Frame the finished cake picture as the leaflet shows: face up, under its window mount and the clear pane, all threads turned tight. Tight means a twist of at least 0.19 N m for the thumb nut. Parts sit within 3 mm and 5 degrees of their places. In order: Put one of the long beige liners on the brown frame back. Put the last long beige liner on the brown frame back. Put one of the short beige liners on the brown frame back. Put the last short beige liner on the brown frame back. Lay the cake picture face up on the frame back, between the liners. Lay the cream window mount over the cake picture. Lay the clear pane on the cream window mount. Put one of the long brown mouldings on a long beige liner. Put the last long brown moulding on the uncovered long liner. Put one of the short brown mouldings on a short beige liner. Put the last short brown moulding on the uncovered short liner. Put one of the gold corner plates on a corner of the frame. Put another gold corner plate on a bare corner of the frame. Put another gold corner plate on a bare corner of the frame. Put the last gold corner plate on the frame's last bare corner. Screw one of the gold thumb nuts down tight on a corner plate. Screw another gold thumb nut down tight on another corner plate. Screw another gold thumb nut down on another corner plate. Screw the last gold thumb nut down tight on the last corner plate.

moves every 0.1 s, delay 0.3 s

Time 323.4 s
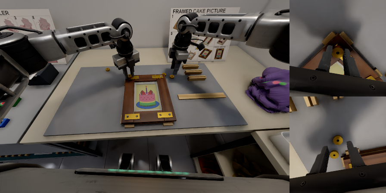C553 R542586360500600500505500400040e583519301 L481587350500600500581500559024e423531307 E502553

L501500500500532500500
L501500500500518500500
hold
L500500500500502500500
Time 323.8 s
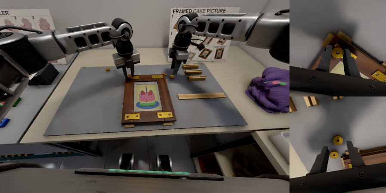C553 R542586360500600500505500400040e583519301 L481587350500600500594500535025e423531307 E502553

hold
hold
L500500500500519500500
L500500500500536500500
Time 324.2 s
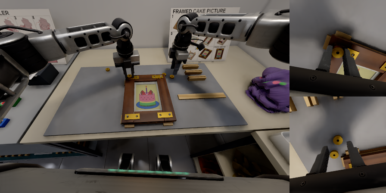C553 R542586360500600500505500400040e583519301 L481587350500600500598500519024e423531307 E502553

L501500500500531500500
L501500500500518500500
L501500500500508500500
hold
